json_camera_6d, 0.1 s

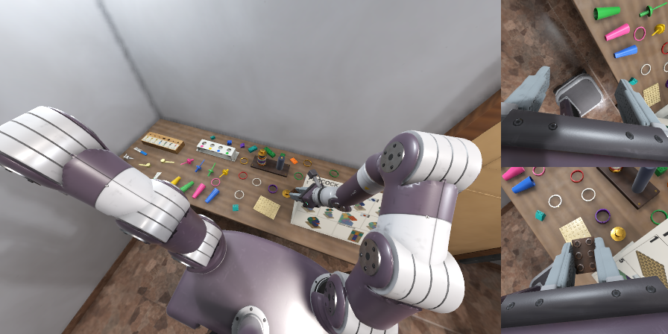R 195 113 716, -42 7 91, 76 -52 39, 30. L -428 115 641, 8 35 93, 88 -47 10, 94. Base. Camera 908, 0 -60 -80
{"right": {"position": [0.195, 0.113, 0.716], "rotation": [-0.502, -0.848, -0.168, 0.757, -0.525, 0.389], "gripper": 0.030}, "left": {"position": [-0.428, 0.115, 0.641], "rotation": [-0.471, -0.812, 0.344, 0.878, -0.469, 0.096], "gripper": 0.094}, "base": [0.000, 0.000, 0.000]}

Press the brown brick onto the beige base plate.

{"right": {"position": [0.174, 0.135, 0.759], "rotation": [-0.551, -0.810, -0.202, 0.697, -0.579, 0.422], "gripper": 0.020}, "left": {"position": [-0.428, 0.115, 0.642], "rotation": [-0.471, -0.812, 0.345, 0.878, -0.469, 0.097], "gripper": 0.094}, "base": [0.000, 0.000, 0.000]}
